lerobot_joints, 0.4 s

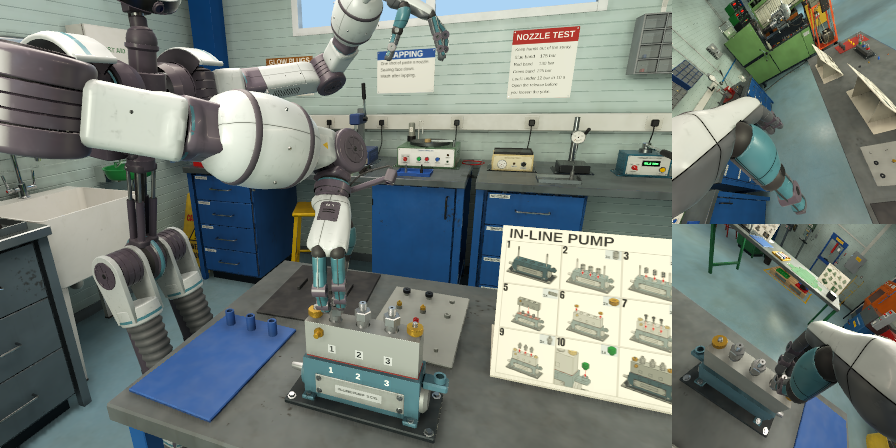R joints 98 43 -104 107 65 -108 148, 637 -248 207, 0 -1 -100, 12 -99 1, 12, tips 22 45 153, 34 73 155, 10 82 159. L joints 105 61 -58 106 71 -105 52, 639 373 629, -1 0 -100, -96 -27 1, 119, tips 21 14 152, 30 -130 154, 6 -130 154. Torso joints 558. Base. Camera 873 -817 540, -36 88 -32, 93 37 -3
{"right_j1.pos": 98.5, "right_j2.pos": 42.5, "right_j3.pos": -104.1, "right_j4.pos": 107.0, "right_j5.pos": 65.5, "right_j6.pos": -108.1, "right_j7.pos": 147.6, "right_grip.pos": 10, "right_thumb_x.pos": 21.8, "right_thumb_y.pos": 44.7, "right_thumb_z.pos": 152.9, "right_index_x.pos": 33.6, "right_index_y.pos": 72.5, "right_index_z.pos": 154.8, "right_middle_x.pos": 9.8, "right_middle_y.pos": 81.7, "right_middle_z.pos": 158.8, "left_j1.pos": 105.4, "left_j2.pos": 61.1, "left_j3.pos": -58.5, "left_j4.pos": 106.2, "left_j5.pos": 70.7, "left_j6.pos": -104.9, "left_j7.pos": 51.5, "left_grip.pos": 100, "left_thumb_x.pos": 21.5, "left_thumb_y.pos": 13.6, "left_thumb_z.pos": 151.9, "left_index_x.pos": 29.9, "left_index_y.pos": -129.6, "left_index_z.pos": 153.6, "left_middle_x.pos": 5.8, "left_middle_y.pos": -130.1, "left_middle_z.pos": 154.5, "t1.pos": 558.3, "forward.pos": 0.0, "left.pos": 0.0, "turn_left.pos": 0.0}

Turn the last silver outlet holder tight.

{"right_j1.pos": 98.9, "right_j2.pos": 42.4, "right_j3.pos": -104.6, "right_j4.pos": 106.8, "right_j5.pos": 66.0, "right_j6.pos": -107.8, "right_j7.pos": 147.5, "right_grip.pos": 6, "right_thumb_x.pos": 22.4, "right_thumb_y.pos": 45.5, "right_thumb_z.pos": 152.9, "right_index_x.pos": 33.6, "right_index_y.pos": 72.3, "right_index_z.pos": 155.0, "right_middle_x.pos": 9.5, "right_middle_y.pos": 73.6, "right_middle_z.pos": 155.5, "left_j1.pos": 105.3, "left_j2.pos": 61.1, "left_j3.pos": -58.5, "left_j4.pos": 106.1, "left_j5.pos": 70.7, "left_j6.pos": -104.7, "left_j7.pos": 51.5, "left_grip.pos": 100, "left_thumb_x.pos": 21.5, "left_thumb_y.pos": 13.6, "left_thumb_z.pos": 151.9, "left_index_x.pos": 29.9, "left_index_y.pos": -129.6, "left_index_z.pos": 153.6, "left_middle_x.pos": 5.8, "left_middle_y.pos": -130.1, "left_middle_z.pos": 154.5, "t1.pos": 558.6, "forward.pos": 0.1, "left.pos": 0.0, "turn_left.pos": 0.0}
